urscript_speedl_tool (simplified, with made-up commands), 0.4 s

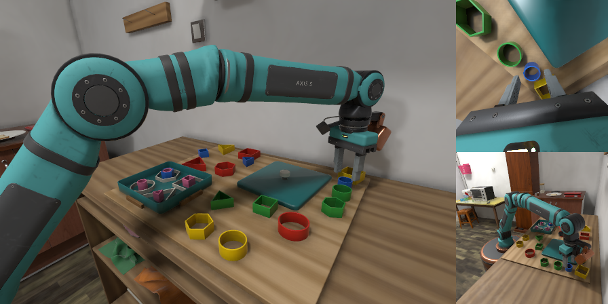R 317 278 563, 0 100 0, -36 0 93, 49. Base. Camera 340, -2 34 94, 100 5 0

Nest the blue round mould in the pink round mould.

speedl(in_tool([0.000, 0.000, 0.040, 0.00, -0.01, 0.00]), a=5)
rq_move(140)
set_base([0.000, 0.000, 0.000])
